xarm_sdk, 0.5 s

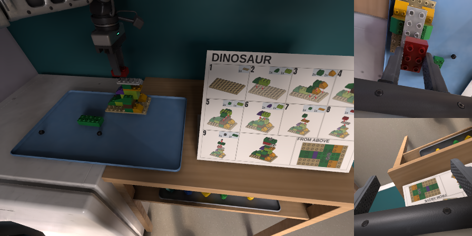R 268 -303 232, 0 0 -100, 0 100 0, 110. L 536 326 168, -1 0 -100, -99 -15 1, 30. Base. Head 15 46. Camera 118 20 433, 67 18 -72, 26 -97 0
right.set_servo_cartesian([267.6, -303.1, 232.3, -180.0, 0.0, 179.9])
right.set_gripper_position(850)
left.set_servo_cartesian([536.1, 326.3, 168.1, 179.6, 0.1, -81.3])
left.set_gripper_position(234)
base.move(0.0, 0.0, 0.0)
head.move(14.9, 45.9)

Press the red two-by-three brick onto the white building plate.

right.set_servo_cartesian([267.3, -302.5, 232.6, -180.0, 0.0, 179.9])
left.set_servo_cartesian([542.3, 322.4, 151.8, 179.9, 0.1, -81.0])
left.set_gripper_position(157)
base.move(0.1, 0.0, 0.0)
